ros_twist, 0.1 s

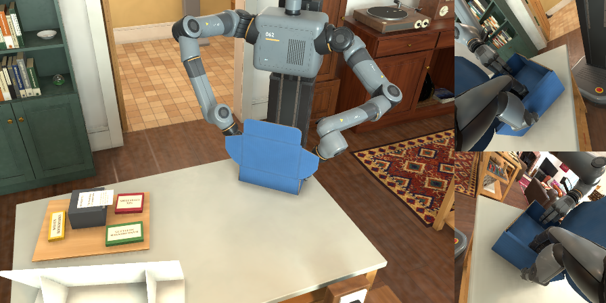R 492 -36 850, 5 2 -100, 1 100 2, 29, tips 17 24 124, 26 69 125, 6 69 124, -13 39 66. L 501 194 843, 2 1 -100, 22 97 1, 13, tips 17 -33 123, 25 -64 125, 6 -60 124, -14 -43 55. Base. Camera 1754 357 1829, -76 -29 -58, -36 93 1

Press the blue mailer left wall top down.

right_twist: {linear: {x: 0.000, y: 0.000, z: 0.000}, angular: {x: 0.00, y: 0.00, z: 0.00}}
right_gripper: {position: 0.029}
right_thumb: {thumb_x: 0.000, thumb_y: 0.000, thumb_z: 0.000}
right_index: {index_x: 0.000, index_y: 0.000, index_z: 0.000}
right_middle: {middle_x: 0.000, middle_y: 0.000, middle_z: 0.000}
right_ring: {ring_x: 0.000, ring_y: 0.000, ring_z: 0.000}
left_twist: {linear: {x: 0.000, y: 0.000, z: 0.000}, angular: {x: 0.00, y: 0.00, z: 0.00}}
left_gripper: {position: 0.030}
left_thumb: {thumb_x: 0.000, thumb_y: 0.000, thumb_z: 0.000}
left_index: {index_x: 0.000, index_y: 0.000, index_z: 0.000}
left_middle: {middle_x: 0.000, middle_y: 0.000, middle_z: 0.000}
left_ring: {ring_x: 0.000, ring_y: 0.001, ring_z: 0.029}
cmd_vel: {linear: {x: 0.000, y: 0.000}, angular: {z: 0.00}}
